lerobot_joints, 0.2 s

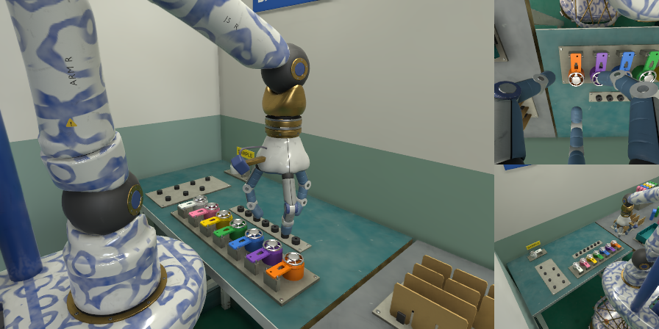R joints -42 -16 -62 130 -17 58 -68, 313 -136 155, 0 0 -100, 53 85 0, 65, tips 0 -41 147, 35 20 146, -35 20 147. Torso joints 457. Base. Camera -41 -468 416, 61 73 -32, 77 -64 -1
{"j1.pos": -42.3, "j2.pos": -15.8, "j3.pos": -62.0, "j4.pos": 130.3, "j5.pos": -16.5, "j6.pos": 58.4, "j7.pos": -68.0, "grip.pos": 45, "thumb_x.pos": 0.0, "thumb_y.pos": -40.5, "thumb_z.pos": 146.8, "index_x.pos": 34.7, "index_y.pos": 20.1, "index_z.pos": 146.4, "middle_x.pos": -34.8, "middle_y.pos": 20.2, "middle_z.pos": 147.0, "t1.pos": 457.1, "forward.pos": 0.0, "left.pos": 0.0, "turn_left.pos": 0.0}

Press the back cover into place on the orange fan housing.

{"done": true}
